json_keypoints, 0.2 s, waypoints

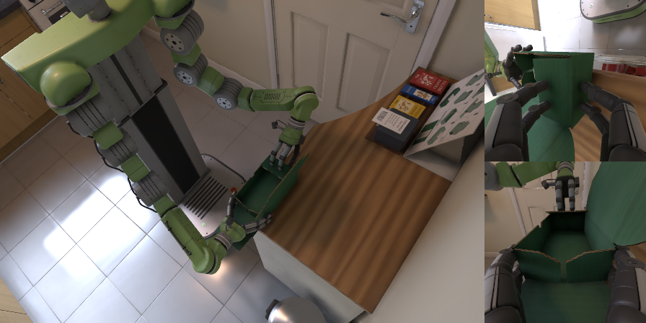R 498 -35 833, -6 98 -17, 100 6 0, 126, tips 18 -77 145, 18 76 146, -18 75 146, -18 -77 146. L 494 156 871, 5 -66 -75, 4 75 -66, 48, tips 18 31 147, 18 -33 147, -18 -31 147, -18 31 146. Base. Camera 903 -319 1962, -42 31 -85, 76 64 -14
{"right": {"points": [505.9, -153.4, 853.5, 425.3, -40.1, 833.4, 571.0, -30.6, 832.9], "thumb": [18.1, -76.6, 145.3], "index": [18.4, 75.7, 145.9], "middle": [-18.4, 74.6, 146.3], "ring": [-18.4, -77.1, 145.6]}, "left": {"points": [487.2, 234.3, 961.3, 494.8, 181.3, 848.6, 492.3, 129.7, 893.4], "thumb": [18.3, 31.3, 147.0], "index": [18.4, -33.1, 146.9], "middle": [-18.4, -31.2, 146.6], "ring": [-18.4, 30.8, 146.4]}, "base": [0.0, 0.0, 0.000]}

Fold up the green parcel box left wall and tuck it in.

{"right": {"points": [505.8, -152.9, 853.3, 427.3, -39.4, 833.2, 569.2, -30.4, 832.8], "thumb": [18.1, -74.7, 146.2], "index": [18.4, 72.9, 147.2], "middle": [-18.4, 73.7, 146.7], "ring": [-18.4, -75.5, 146.4]}, "left": {"points": [486.3, 229.3, 962.2, 494.6, 179.4, 848.8, 492.3, 129.1, 889.0], "thumb": [18.3, 31.1, 147.0], "index": [18.4, -29.7, 146.9], "middle": [-18.4, -31.9, 146.8], "ring": [-18.4, 30.6, 146.3]}}
